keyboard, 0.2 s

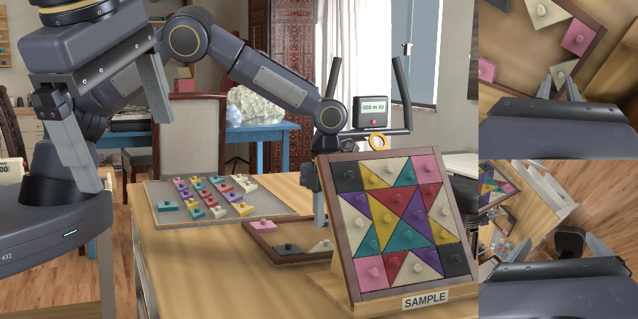R -104 72 463, 19 92 34, -41 39 -82, 110. L 177 328 998, 1 100 0, 62 0 -78, 28. Base. Camera 1197, 0 19 98, 100 1 0

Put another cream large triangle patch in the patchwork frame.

L> a8 r9 w28
